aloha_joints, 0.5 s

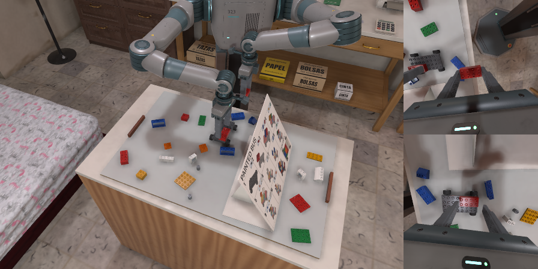R joints 90 29 -97 105 -92 83 15, 583 -107 948, 1 0 -100, 87 -49 1, 73. L joints 106 14 -106 130 -85 71 0, 389 5 993, 0 0 -100, -92 40 0, 62. Torso joints 737. Base. Camera 1431 -173 1876, -66 -2 -75, -1 100 -2
[1.851, 0.241, -1.847, 2.270, -1.492, 1.241, 0.000, 0.49, 1.577, 0.513, -1.697, 1.825, -1.608, 1.448, 0.259, 0.57, 0.737, 0.000, 0.000, 0.000]

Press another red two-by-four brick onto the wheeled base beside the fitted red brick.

[1.824, 0.169, -1.852, 2.023, -1.444, 1.253, -0.180, 0.41, 1.601, 0.748, -1.708, 1.775, -1.581, 1.449, 0.677, 0.67, 0.736, 0.000, 0.000, 0.000]
